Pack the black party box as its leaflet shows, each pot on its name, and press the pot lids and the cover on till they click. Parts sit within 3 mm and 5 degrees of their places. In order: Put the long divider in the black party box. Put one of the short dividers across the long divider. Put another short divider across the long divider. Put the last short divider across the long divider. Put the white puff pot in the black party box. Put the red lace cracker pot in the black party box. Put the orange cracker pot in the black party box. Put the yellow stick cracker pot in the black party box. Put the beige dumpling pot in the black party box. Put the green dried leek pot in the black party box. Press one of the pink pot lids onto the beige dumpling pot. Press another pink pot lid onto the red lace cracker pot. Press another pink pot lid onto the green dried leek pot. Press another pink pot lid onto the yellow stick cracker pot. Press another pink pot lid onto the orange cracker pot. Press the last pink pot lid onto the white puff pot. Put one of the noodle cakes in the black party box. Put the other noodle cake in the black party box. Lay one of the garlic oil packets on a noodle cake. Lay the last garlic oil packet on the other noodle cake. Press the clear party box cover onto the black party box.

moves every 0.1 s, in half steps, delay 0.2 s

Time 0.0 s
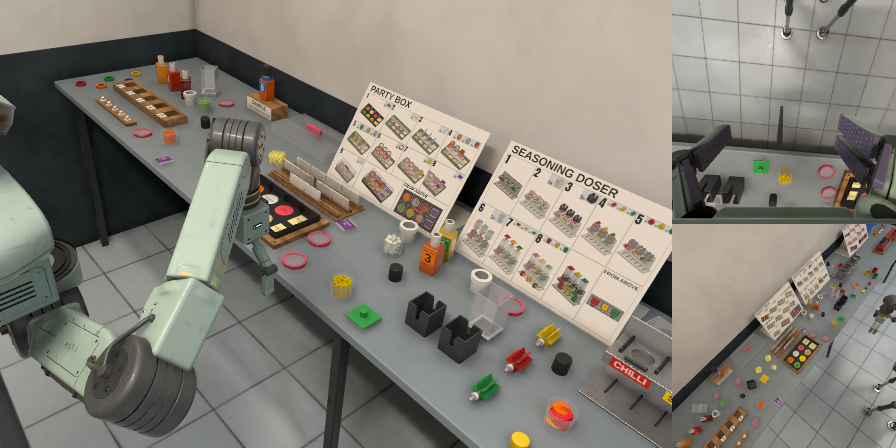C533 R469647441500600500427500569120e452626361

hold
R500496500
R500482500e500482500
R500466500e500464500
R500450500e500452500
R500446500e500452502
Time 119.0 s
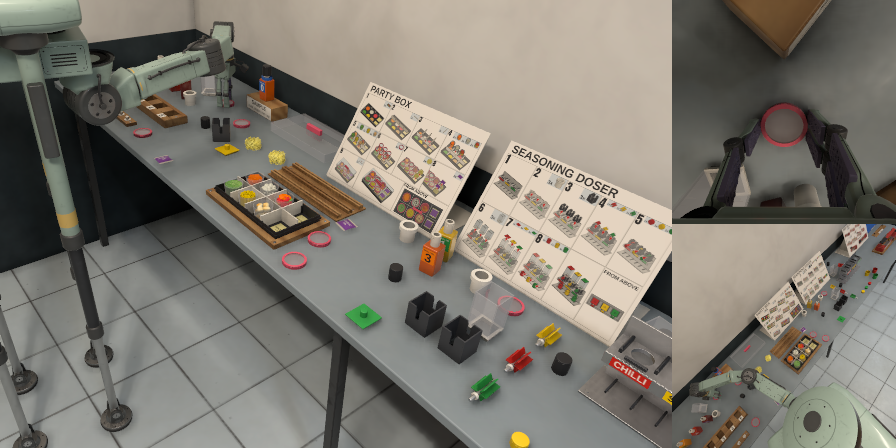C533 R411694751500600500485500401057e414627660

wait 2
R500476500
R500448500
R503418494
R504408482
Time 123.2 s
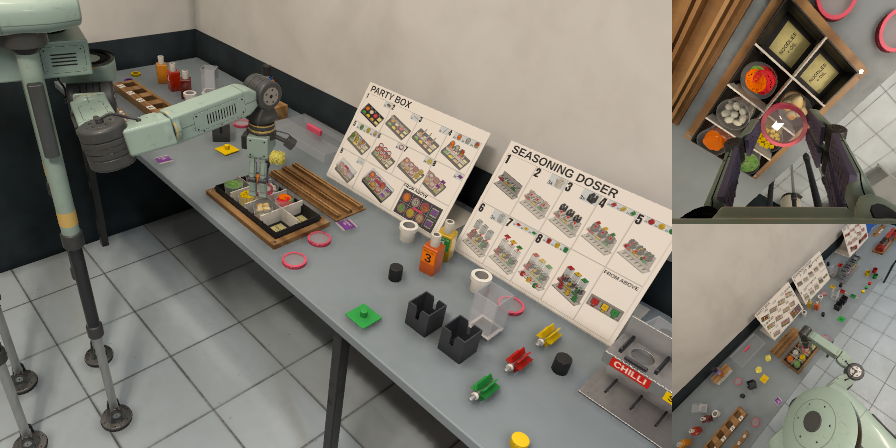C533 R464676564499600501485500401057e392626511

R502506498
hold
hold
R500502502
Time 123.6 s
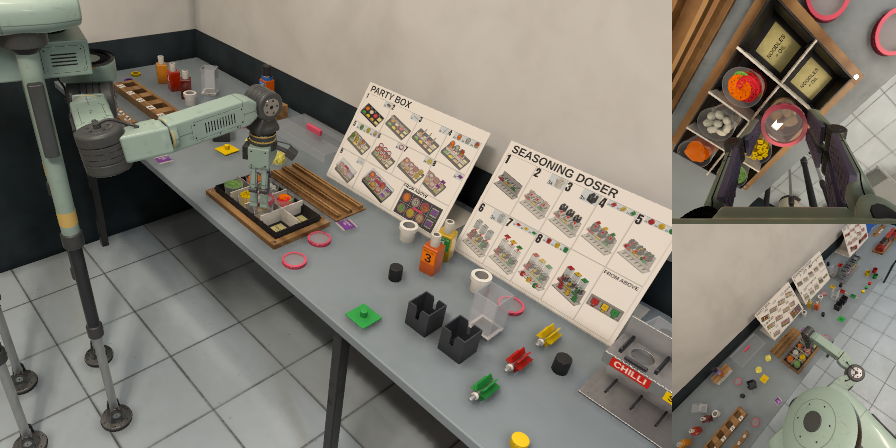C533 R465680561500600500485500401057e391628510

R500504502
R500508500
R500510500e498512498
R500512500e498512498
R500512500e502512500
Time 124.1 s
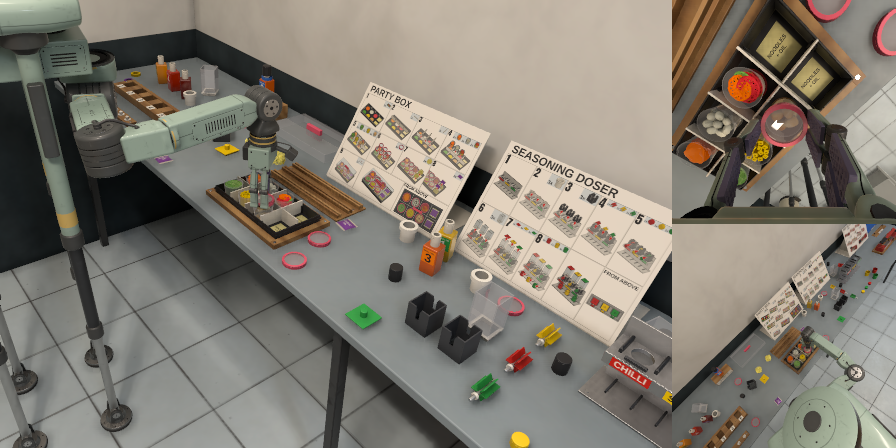C533 R465680561500600500485500401057e391629510

R500512500e502510500
R500512500e500504500
R500512500e500504500
R500510500
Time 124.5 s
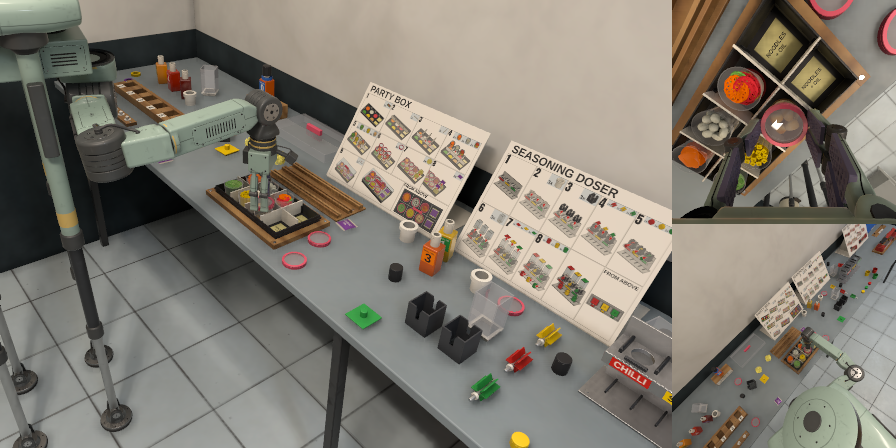C533 R465683561500600500485500401057e391631510

R500514500
R500518500
R502500500
R500500500
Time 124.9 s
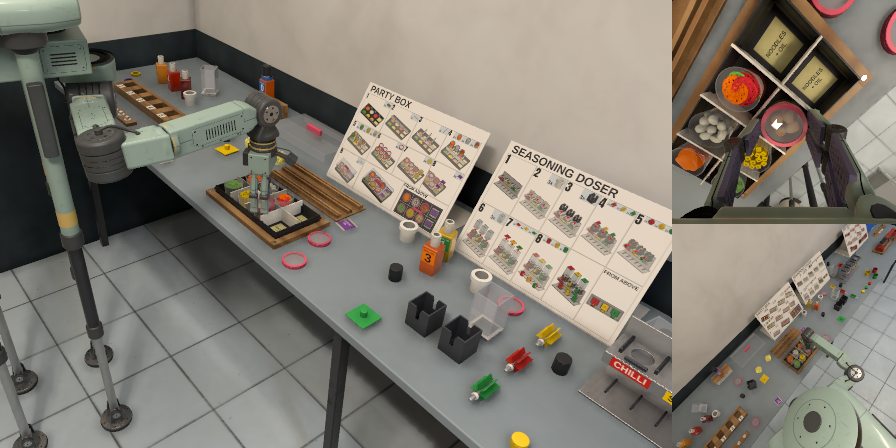C533 R465684561500600500485500401057e391631510

hold
R498500500
hold
hold
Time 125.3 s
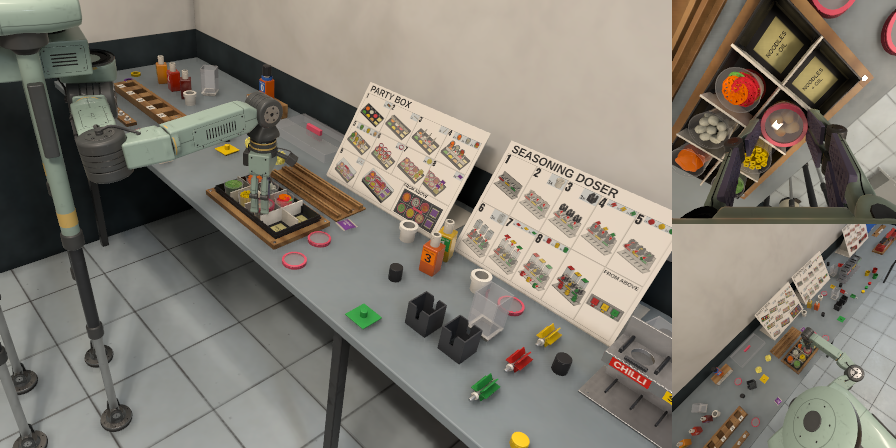C533 R465684561500600500485500401057e391631510

R500500500500500500510
R500500500500500500506
hold
hold
hold
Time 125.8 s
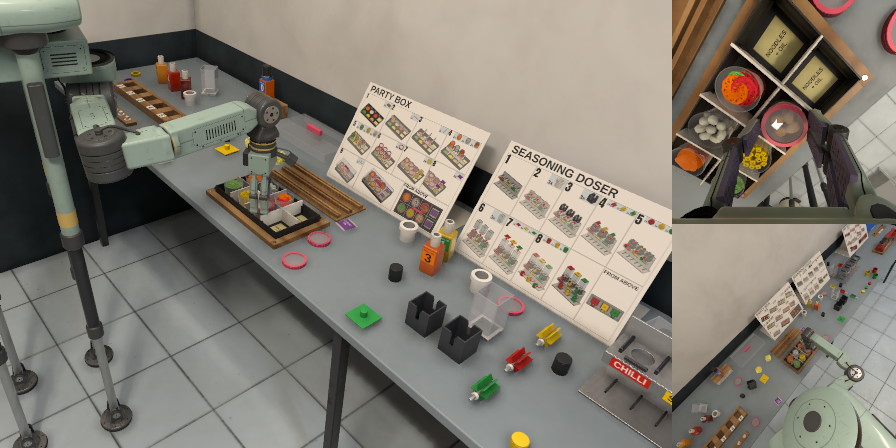C533 R465684561500600500485500401063e391631510

hold
R500478504
R497458512500500500507
R490454541500498500500
R483464573500496500500
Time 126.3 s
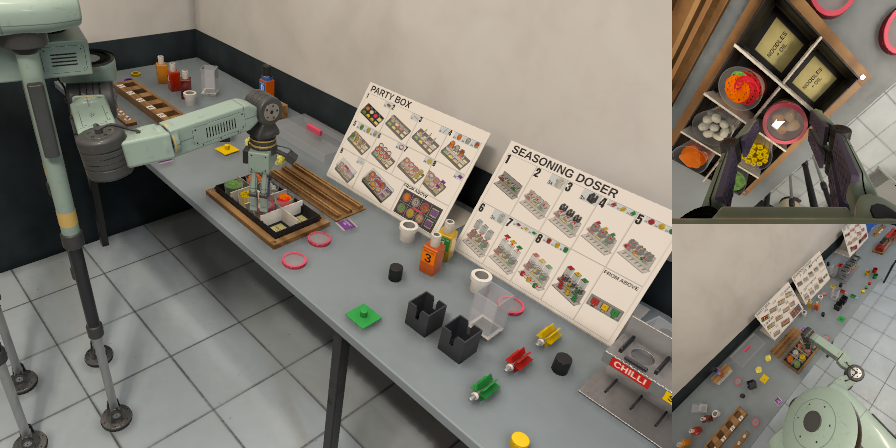C533 R465681562500600500485500401063e391631510

R477480594500496500500
R477490604500496500500
R474498608500496500500
R476500608500494500500
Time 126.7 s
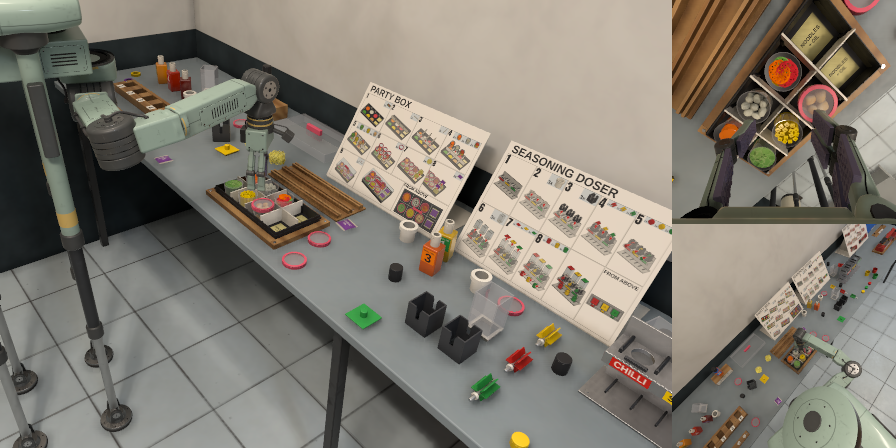C533 R461675577500600500487500401070e396626513

R474502608502494500500
R474502608502494500500e562496548
R474502608502494500500e565498556
R476500608502494500500e567496564
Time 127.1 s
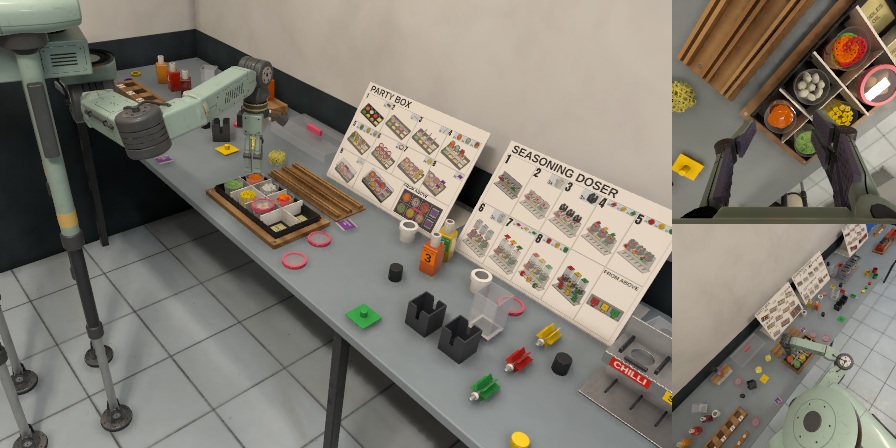C533 R456675600500600500491500400070e408623521

R476500608502494500500
R474500608500494500500
R474500606500494500500
R474500606502492500500
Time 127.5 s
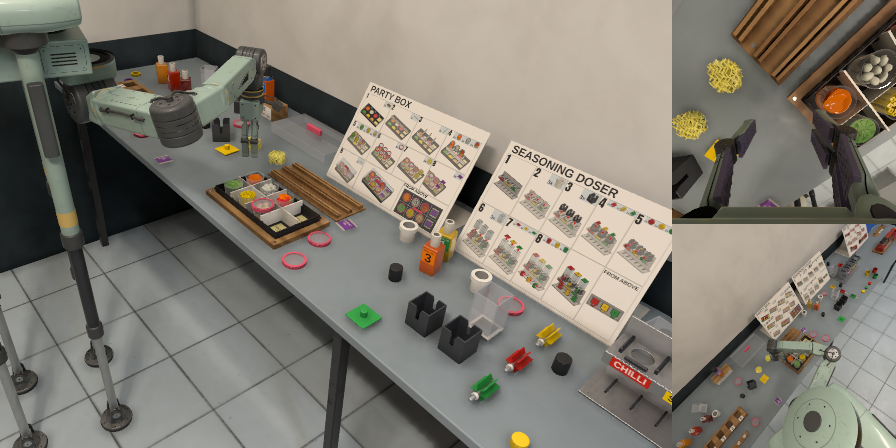C533 R451675622500600500495500400070e422621535

R474502606502492500500
R476502608502494500500
R476500608502494500500
R474500608502494500500e535500602
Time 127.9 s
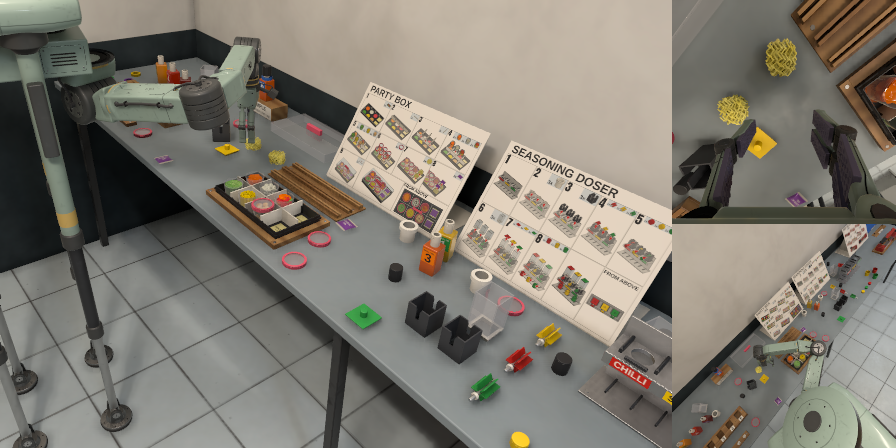C533 R445675645500600499500499400070e433618553

R474500608500494500500e529500603
R474500606500494500500e521498602
R474500608502494500500e515500606
R474500606502494498500e509504605
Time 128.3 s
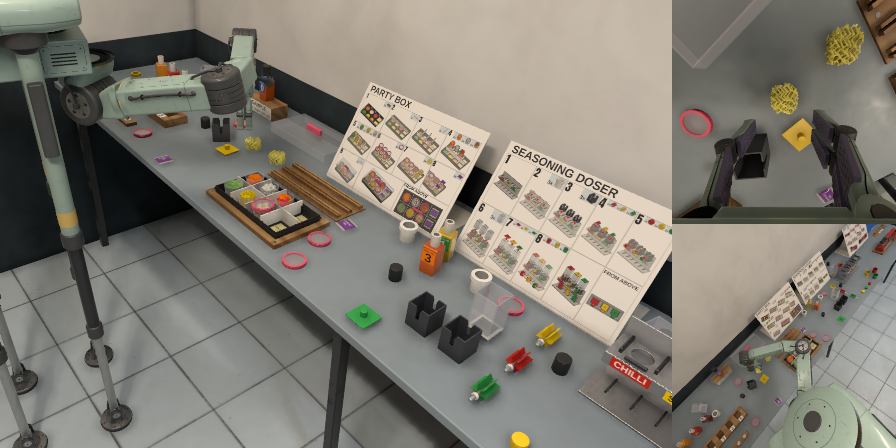C533 R440675667500600499505499400070e441617574

R476502606502494498500e501500604
R476500608e494502606
R477500598502496500500
R480500587
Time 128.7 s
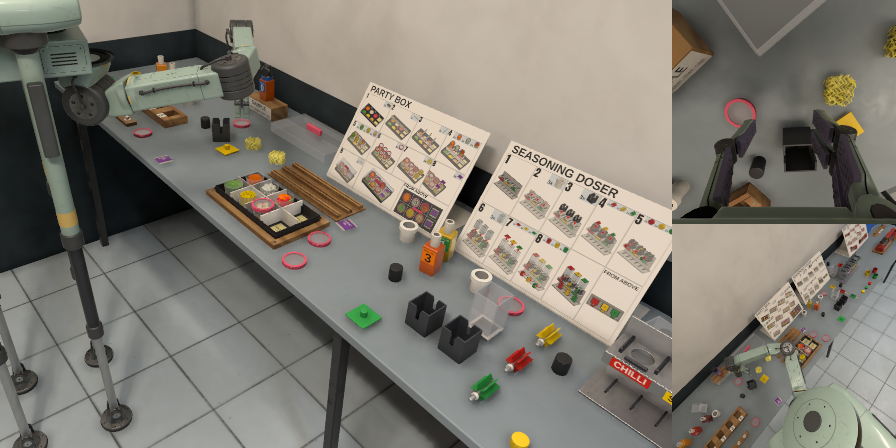C533 R435675690500600500509500400070e443617597

R486500567
R490500547502498498500
R496500524
hold
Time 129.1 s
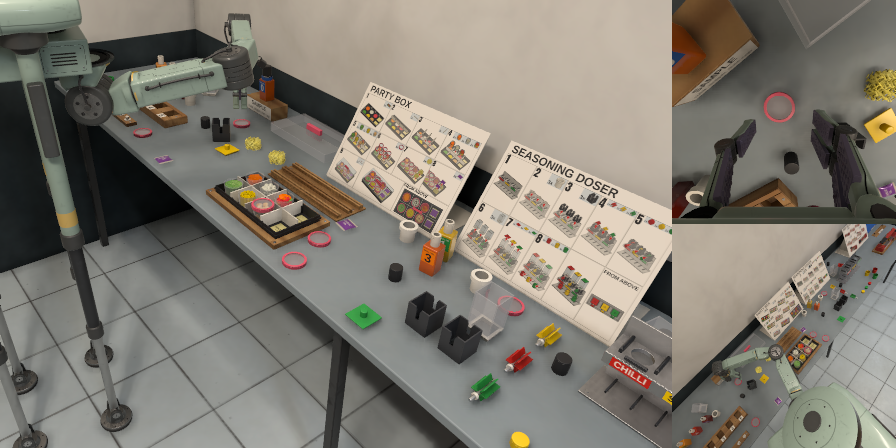C533 R430675706500600500510500401070e440618616

hold
R500500500500500500500
hold
hold
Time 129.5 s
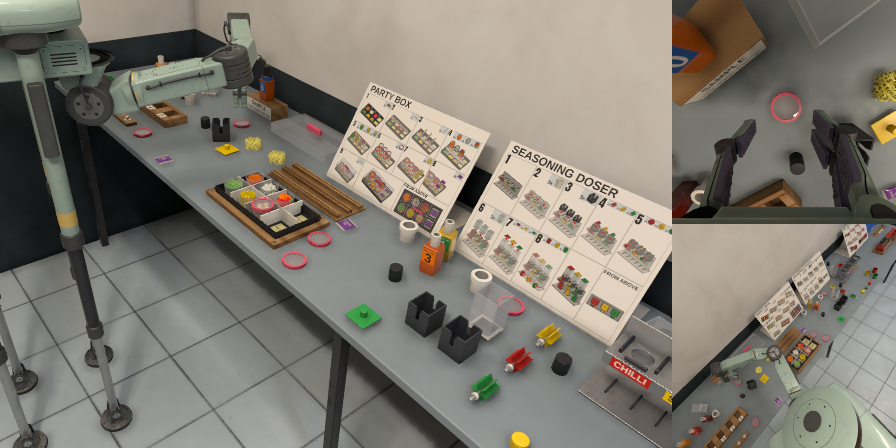C533 R430675708500600500511500401070e439618618

R502518498
R502536496
R503554494
R502560496
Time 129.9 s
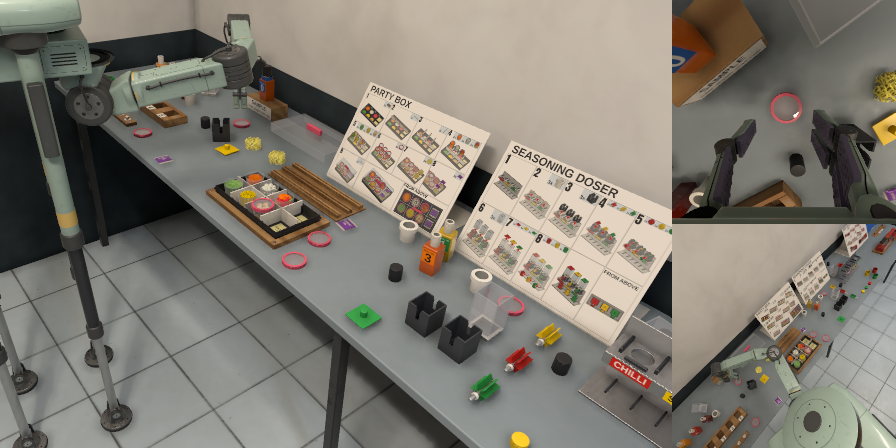C533 R430678708500600500511500401070e439619618

R502558496
R502548498
R502538500
R500526500
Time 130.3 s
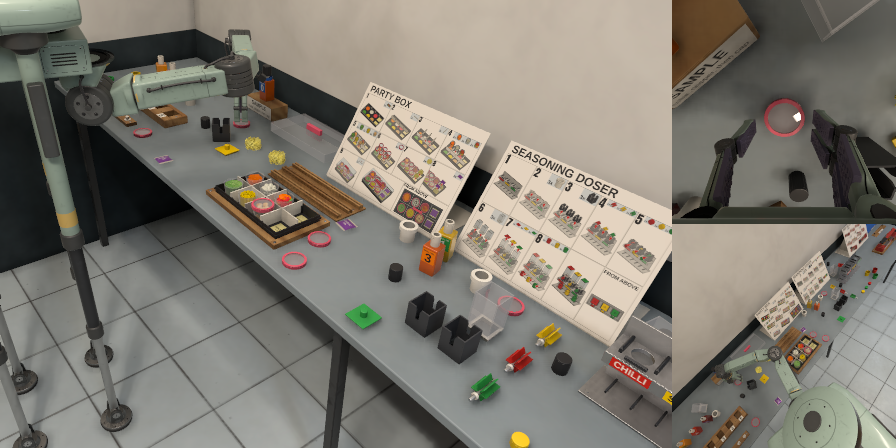C533 R431689707500600500511500401070e440624618

R500514500
R500504500
hold
hold
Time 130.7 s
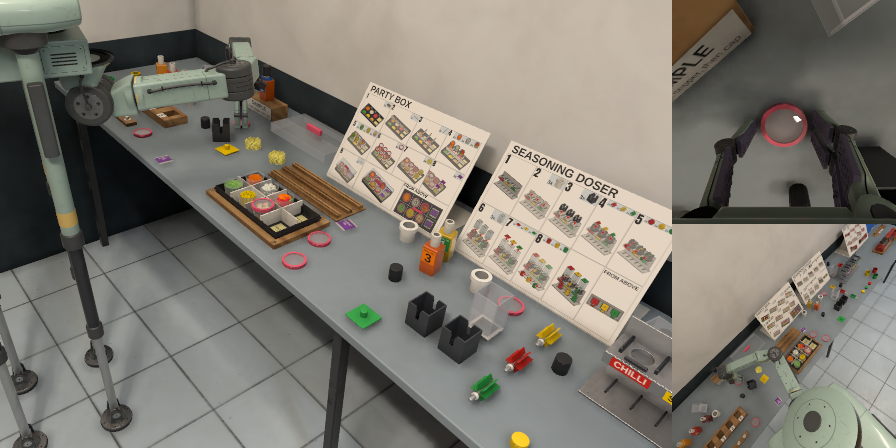C533 R431694707500600500511500401070e441627618

R500500500500500500470
hold
hold
hold
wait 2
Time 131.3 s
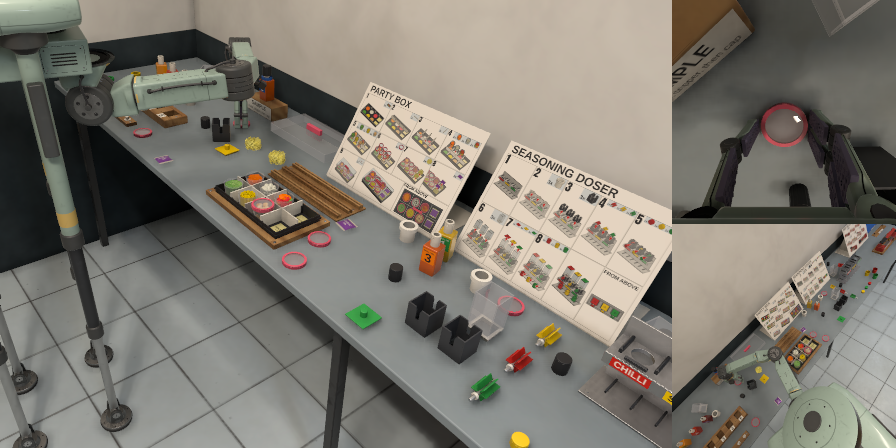C533 R431694707500600500511500401058e441627618

hold
hold
hold
hold
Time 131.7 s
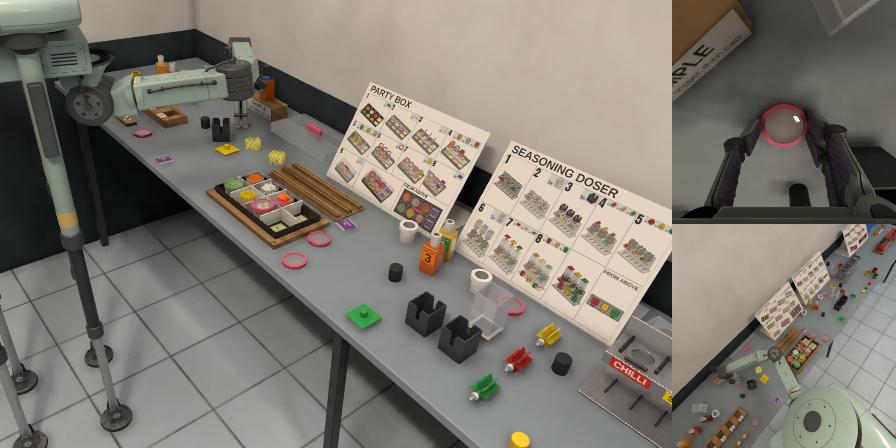C533 R431694707500600500511500401057e441627618

R500478500
R500452498
R502424496
R503414488
R516428455
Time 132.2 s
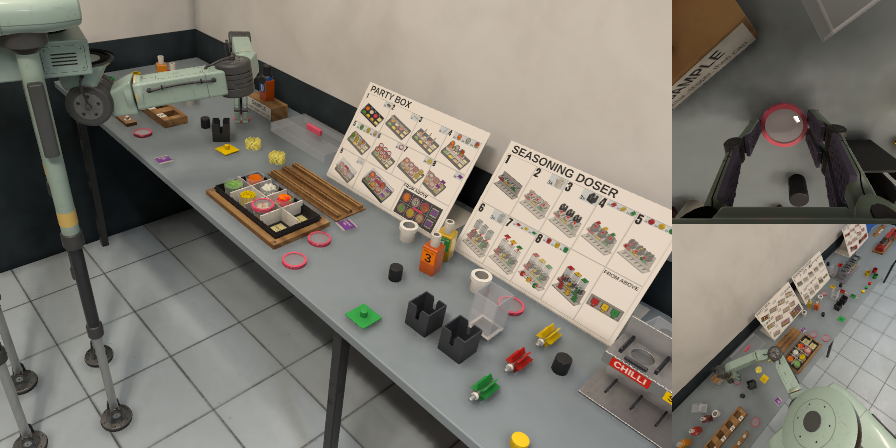C533 R431688707500600500511500401057e441624617

R527454422
R535476401e515494401
R538490395
R538500393
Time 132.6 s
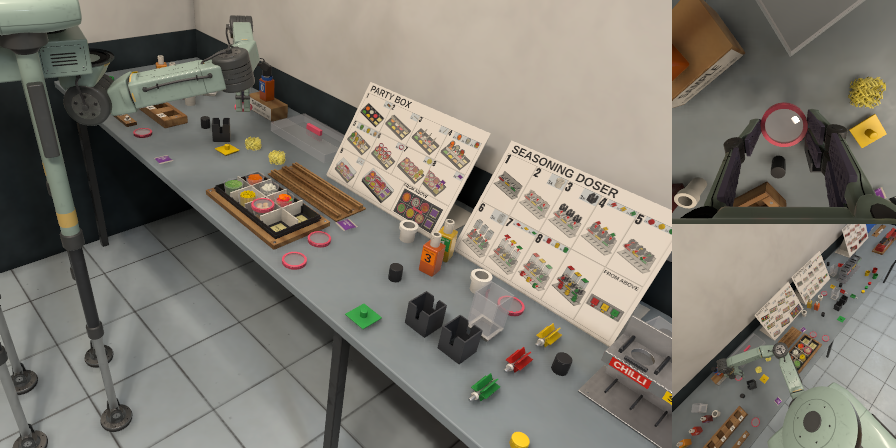C533 R435674696501600501511501401057e441617608

R538500393
R538500391
R536500395
R536500393
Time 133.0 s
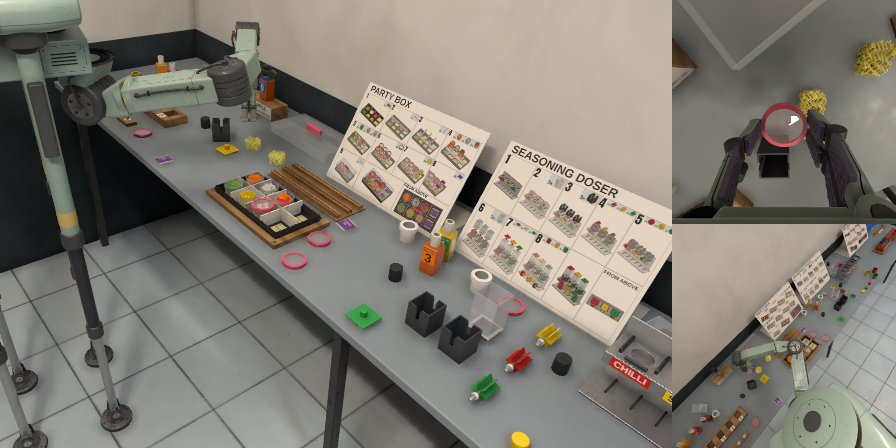C533 R443673674500600501511501401057e442617586

R538498393
R536498395e470512409
R538500393e466514411
R538500393e461512416
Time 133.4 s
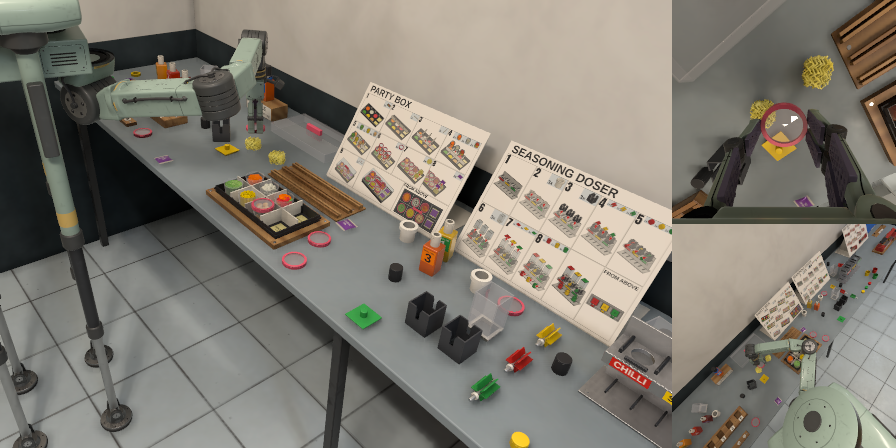C533 R450673652500600501511501401057e438617565

R538498391e457508420
R536500393
R538500395
R537500397
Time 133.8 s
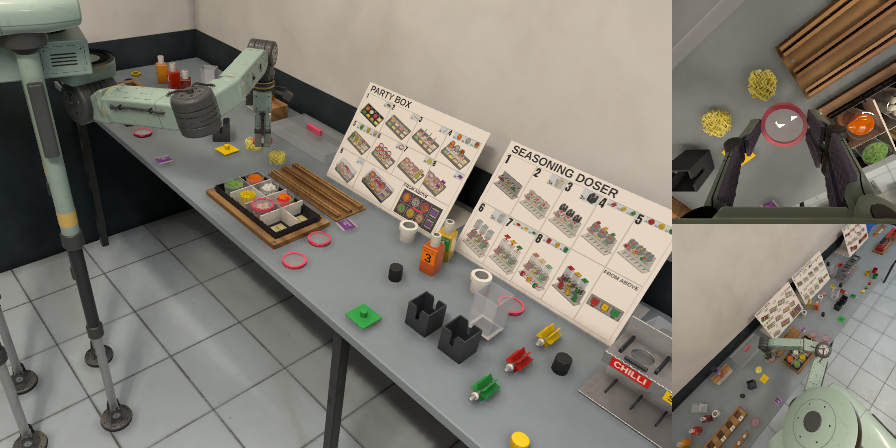C533 R458673629500600500511500401057e430620546

R538498395
R536498393
R536498391
R538502393
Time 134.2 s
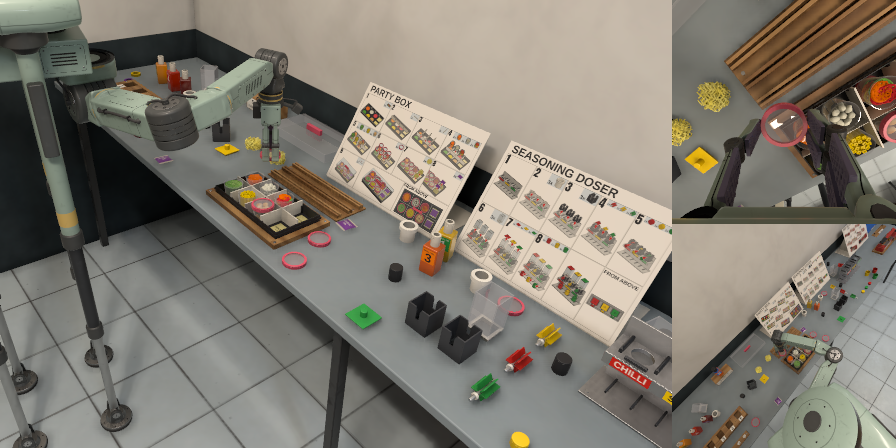C533 R466673608500600501511501401057e420622532

R538506395e461516464
R535514399
R530518410
R522522436
